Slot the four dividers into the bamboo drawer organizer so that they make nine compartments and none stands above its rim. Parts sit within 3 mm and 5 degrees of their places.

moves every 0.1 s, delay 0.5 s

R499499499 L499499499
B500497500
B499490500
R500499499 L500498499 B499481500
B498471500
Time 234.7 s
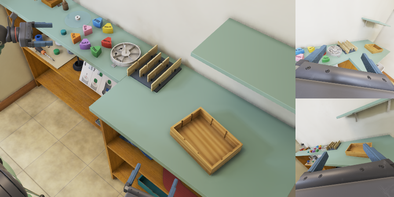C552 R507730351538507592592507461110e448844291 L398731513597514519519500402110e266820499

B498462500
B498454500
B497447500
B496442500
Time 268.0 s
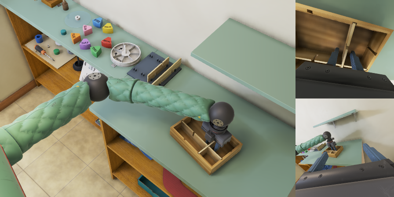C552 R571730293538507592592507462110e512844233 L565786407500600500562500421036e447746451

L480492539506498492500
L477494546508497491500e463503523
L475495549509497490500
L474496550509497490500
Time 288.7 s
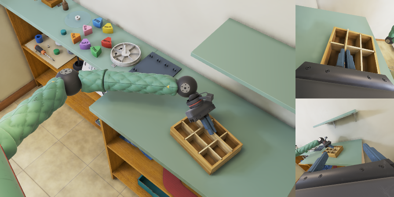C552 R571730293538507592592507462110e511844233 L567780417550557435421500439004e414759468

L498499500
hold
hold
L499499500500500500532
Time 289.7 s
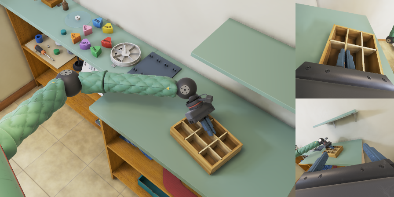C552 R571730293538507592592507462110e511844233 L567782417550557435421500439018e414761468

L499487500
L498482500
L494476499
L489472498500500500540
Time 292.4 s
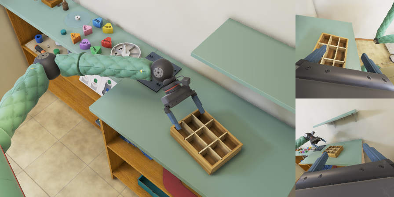C552 R571730293538507592592507462110e512844233 L542753414550557435421500438110e393745478

done
